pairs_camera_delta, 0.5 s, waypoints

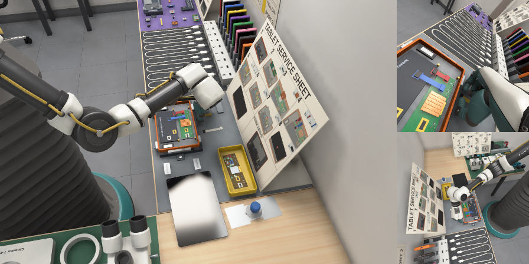R 3 -57 1061, 2 64 77, -13 -76 64, 6, tips 18 32 106, 18 63 108, 7 43 74, -10 40 66, -22 39 59. Base. Camera 1541, -2 -64 -77

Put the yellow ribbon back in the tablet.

position x=+0 y=+4 z=+7 rotation rx=+0.0 ry=+1.4 rz=+0.9 grip=-1 thumb thumb_x=+0 thumb_y=+3 thumb_z=+0 index index_x=+0 index_y=-3 index_z=+0 middle middle_x=+0 middle_y=+0 middle_z=+0 ring ring_x=+0 ring_y=+0 ring_z=-1 little little_x=+1 little_y=+0 little_z=-1
